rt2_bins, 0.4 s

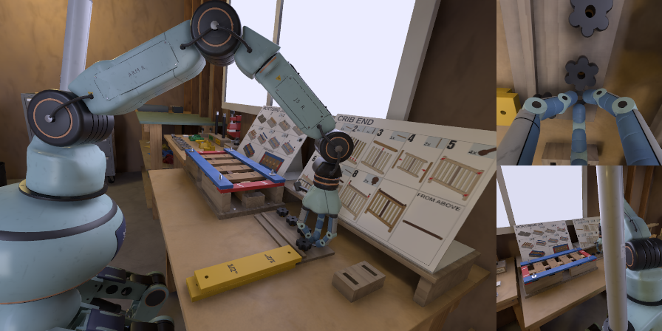R 492 -277 6, 0 0 -100, 90 -43 0, 10, tips 0 -12 147, 12 7 147, -12 6 147. Base. Camera 81 -641 340, 45 85 -28, 89 -45 8

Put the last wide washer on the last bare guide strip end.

0 128 128 133 128 128 128 255 128 128 128 128 128 128 128 128 128 128 128 128
